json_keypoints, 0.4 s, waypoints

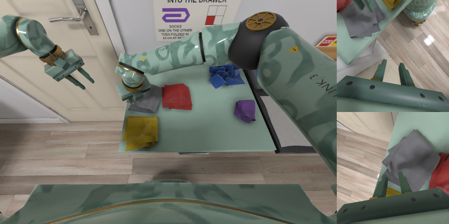R 493 144 821, 20 20 -96, 53 -85 -7, 30. L 536 339 870, 1 -26 -97, -58 79 -21, 34. Base. Head 0 60. Camera 168 0 1271, 50 0 -87, 0 -100 0
{"right": {"points": [469.4, 119.6, 935.9, 480.3, 165.2, 822.6, 506.6, 122.8, 819.1]}, "left": {"points": [534.5, 370.0, 985.6, 519.9, 360.4, 863.8, 551.2, 317.9, 875.4]}, "base": [0.0, 0.0, 0.000], "head": [-0.001, 1.052]}

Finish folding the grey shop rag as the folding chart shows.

{"right": {"points": [472.7, 130.8, 928.3, 483.7, 175.9, 814.8, 511.8, 134.5, 812.2]}, "left": {"points": [534.6, 370.0, 985.5, 520.0, 360.3, 863.8, 551.2, 317.8, 875.4]}, "base": [0.0, 0.1, 0.000], "head": [-0.001, 1.053]}
